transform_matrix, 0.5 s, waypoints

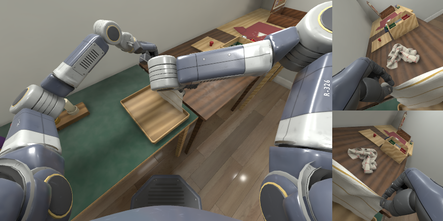R 471 -68 192, 21 -5 -98, 73 -66 19, 0, tips 16 37 125, 17 50 125, 7 45 63, -10 43 56, -22 42 51. L 626 59 191, 6 -21 -98, -72 67 -18, 0, tips 13 -45 124, 22 -55 126, 6 -45 63, -10 -43 56, -22 -42 51. Base. Head 0 55. Camera 106 1 555, 57 0 -82, 0 -100 0
right matrix: 0.655 0.726 0.212 0.471 0.749 -0.661 -0.050 -0.068 0.104 0.192 -0.976 0.192; gripper: 0.000; thumb: 0.016 0.037 0.125; index: 0.017 0.050 0.125; middle: 0.007 0.045 0.063; ring: -0.010 0.043 0.056; little: -0.022 0.042 0.051
left matrix: -0.692 -0.720 0.058 0.626 -0.714 0.670 -0.205 0.059 0.109 -0.184 -0.977 0.191; gripper: 0.000; thumb: 0.013 -0.045 0.124; index: 0.022 -0.055 0.126; middle: 0.006 -0.045 0.063; ring: -0.010 -0.043 0.056; little: -0.022 -0.042 0.051
base: 0.000 0.000 0.000
head: 0.000 0.959

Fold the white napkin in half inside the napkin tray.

right matrix: 0.652 0.729 0.208 0.471 0.751 -0.659 -0.045 -0.068 0.104 0.186 -0.977 0.192; thumb: 0.017 0.059 0.116; index: 0.021 0.030 0.115; ring: -0.010 0.043 0.055; little: -0.021 0.041 0.052
left matrix: -0.685 -0.726 0.058 0.626 -0.721 0.664 -0.200 0.059 0.106 -0.179 -0.978 0.191; thumb: 0.017 -0.063 0.116; index: 0.020 -0.037 0.117; middle: 0.006 -0.045 0.064; ring: -0.010 -0.043 0.055; little: -0.021 -0.041 0.052
base: 0.000 -0.001 -0.001
